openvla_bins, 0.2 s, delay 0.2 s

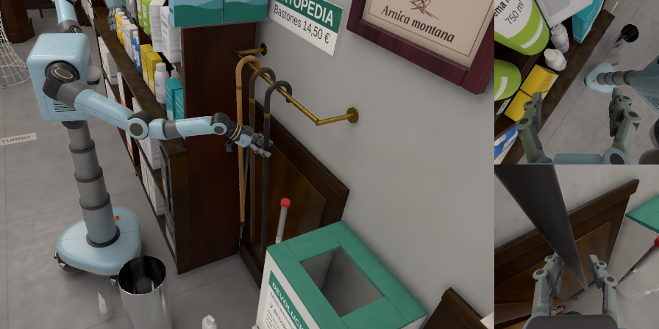R 85 -60 1546, 83 42 37, -5 72 -69, 44. L -632 -707 1953, 25 87 42, -52 49 -70, 104. Camera 2070, 7 -79 -61

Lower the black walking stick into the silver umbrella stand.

128 128 128 128 129 129 108 128 128 128 128 128 128 255
